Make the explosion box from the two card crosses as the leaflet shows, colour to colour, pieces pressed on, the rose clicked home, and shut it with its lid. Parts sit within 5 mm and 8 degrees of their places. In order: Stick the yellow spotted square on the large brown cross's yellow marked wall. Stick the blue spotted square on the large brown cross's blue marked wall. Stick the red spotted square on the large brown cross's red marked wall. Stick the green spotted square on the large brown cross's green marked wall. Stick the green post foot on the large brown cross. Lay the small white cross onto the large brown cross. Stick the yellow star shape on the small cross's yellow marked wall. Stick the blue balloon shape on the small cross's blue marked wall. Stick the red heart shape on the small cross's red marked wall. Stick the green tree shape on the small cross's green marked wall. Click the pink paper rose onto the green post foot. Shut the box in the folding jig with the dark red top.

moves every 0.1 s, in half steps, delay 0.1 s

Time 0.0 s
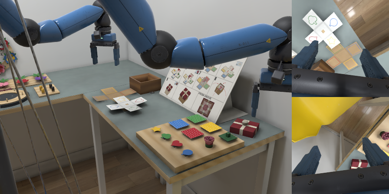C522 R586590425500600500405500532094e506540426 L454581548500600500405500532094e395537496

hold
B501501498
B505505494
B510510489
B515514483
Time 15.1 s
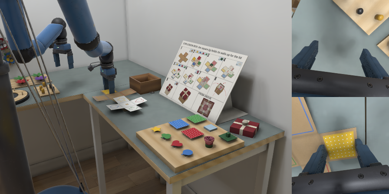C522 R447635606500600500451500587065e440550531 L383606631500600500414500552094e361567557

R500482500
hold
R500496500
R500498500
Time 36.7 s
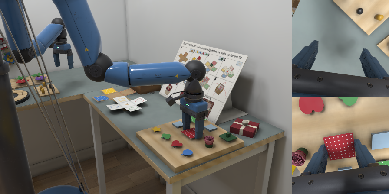C522 R538628473500600500452500588060e458564476 L383606631500600500414500552094e361567557

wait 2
R501472502
R495448510
R478448543
R457460577
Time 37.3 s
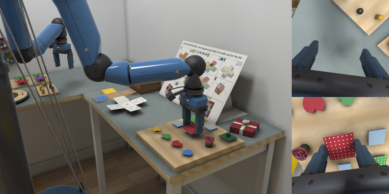C522 R538623474500600500452500588060e457565476 L383606631500600500414500552094e361567557

R448476598
R445492605
R445500605
R445502605
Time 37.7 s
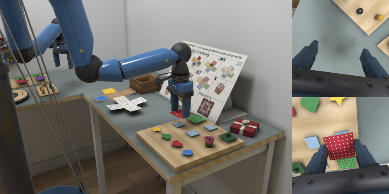C522 R527617493501600499452501588060e449566479 L382606631500600500414500552094e361567557

R445502605
R443500608
R443500608
R443500608503498501500
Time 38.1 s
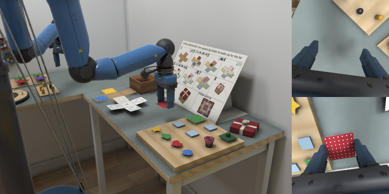C522 R515617517501600499452501588060e444567481 L383606631500600500414500552094e361567557

R443500608
R445500607
R445500607
R445500605
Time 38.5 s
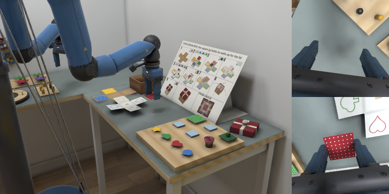C522 R503617540501600499451501587060e445566486 L383606631500600500414500552094e361567557

R443500608
R443500608
R443500608
R443498608
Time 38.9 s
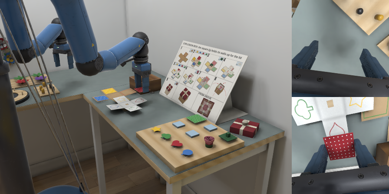C522 R492617560500600499451501587060e447564496 L383606631500600500414500552094e361567557

R443498608
R445500607
R449508599
R454520587503498501500
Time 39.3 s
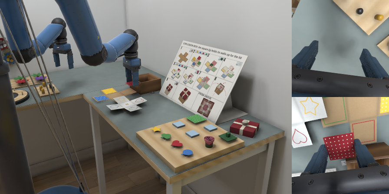C522 R478617587500600499451501587060e449559513 L383606631500600500414500552094e361567557

R472530554
R489534521
R497522503
hold
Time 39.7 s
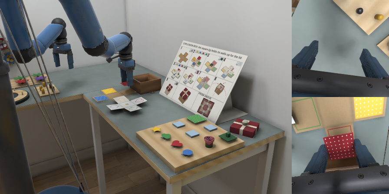C522 R472624599500600500450500587060e449554523 L383606632500600500414500552094e361567557

R500500500500500500500
hold
hold
hold
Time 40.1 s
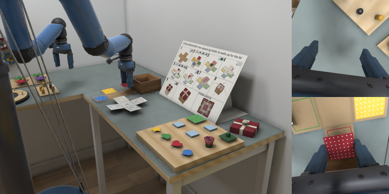C522 R472624599500600500450500587060e449553523 L383606631500600500414500552094e361567557

hold
R499514498
R498532501
R498540501
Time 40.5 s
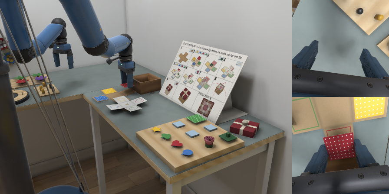C522 R472626599500600500450500587060e449553524 L383606631500600500414500552094e361567557

R500538500
R500528500
R500516500
R500508500
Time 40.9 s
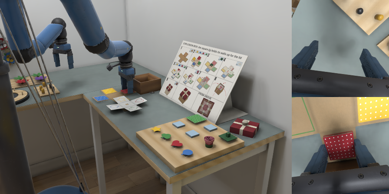C522 R472633599500600500450500587060e450552526 L383606631500600500414500552094e361567557

hold
hold
hold
R499500498500500500505
hold
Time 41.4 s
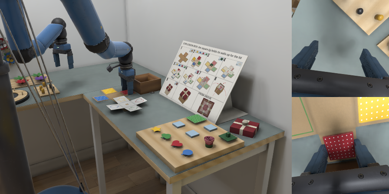C522 R472635599500600500450500587060e450551526 L383606631500600500414500552094e361567557

hold
hold
R500494500
R500484500
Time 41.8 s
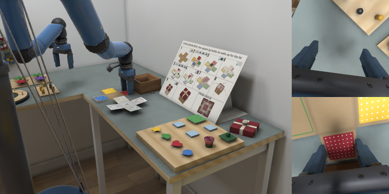C522 R472635599500600500450500587065e450551526 L383606631500600500414500552094e361567557

R500482500
R500490500
hold
hold
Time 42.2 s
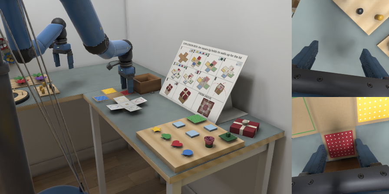C522 R472632599500600500450500587065e449552525 L383606631500600500414500552094e361567557

hold
hold
R501500502
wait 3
R500498500500500500460
hold
hold
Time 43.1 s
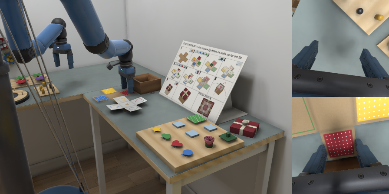C522 R472632599500600500450500587065e450552526 L383606631500600500414500552094e361567557

hold
hold
hold
hold
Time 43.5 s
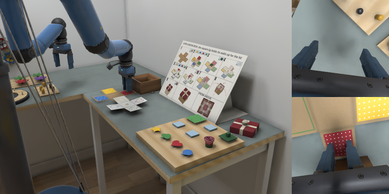C522 R472632599500600500450500587025e450552526 L383606631500600500414500552094e361567557

hold
R500504500
R500512500
R500516500
R499516498
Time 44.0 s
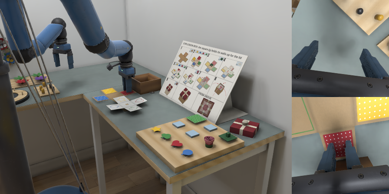C522 R472633600500600500450500587025e450551526 L383606631500600500414500552094e361567557

R499500498
R499478498
R500472500
R500484500
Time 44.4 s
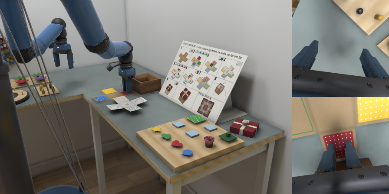C522 R472633599500600500450500587025e450552526 L383606631500600500414500552094e361567557

hold
hold
R500474500500500500540
R505448496500500500540
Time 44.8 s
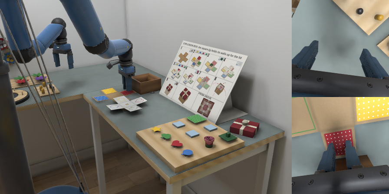C522 R472631599500600500450500587025e449552525 L383606631500600500414500552094e361567557

R521438472500500500540
R540442444500500500540
R556464422500500500531
R565488413
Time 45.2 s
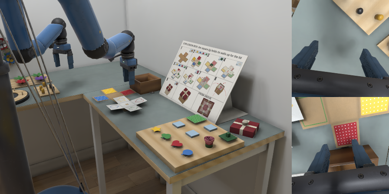C522 R476619594500600501450500587058e450556518 L383606632500600500414500552094e361567557

R569500408
R569502407498502501500
R567502407
R568500409
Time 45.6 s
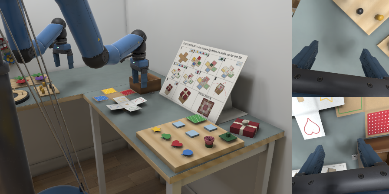C522 R491617574500600501451499587074e451562504 L383606631500600500414500552094e361567557

R569500408
R569502407
R569502407
R569500408
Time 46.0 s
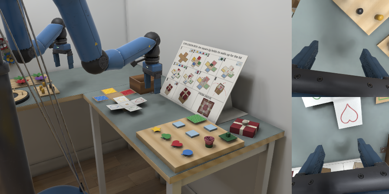C522 R504617556499600501451499587074e452564495 L383606631500600500414500552094e361567557

R569500408
R568500409
R568500409499502498500
R569500408
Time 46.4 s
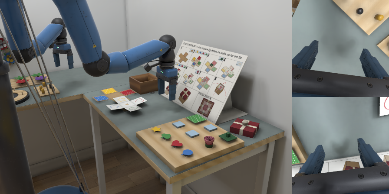C522 R521617534499600501451499587074e455564490 L383606631500600500414500552094e361567557

R569500408
R569500408
R565502414
R557504426
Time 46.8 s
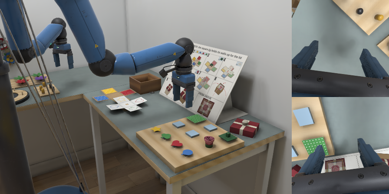C522 R536617513500600501452499587074e461563486 L383606631500600500414500552094e361567557

R538512449
R521518472
R509512490
hold
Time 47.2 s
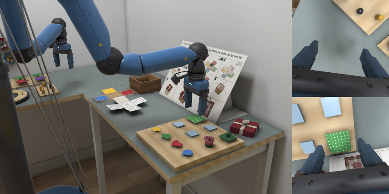C522 R545620501500600501452499587074e467561484 L383606631500600500414500552094e361567557

hold
hold
hold
R500520500500502500493
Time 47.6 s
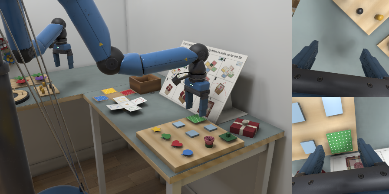C522 R545620501500600500452500588074e467561484 L383606631500600500414500552094e361567557

R500538500
R500538500
R500526500
R497514499
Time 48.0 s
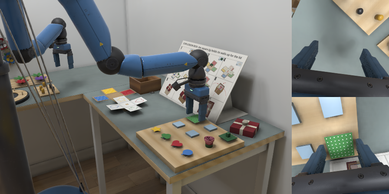C522 R545627501500600500452499588067e468561484 L383606631500600500414500552094e361567557

R497504499
hold
hold
hold
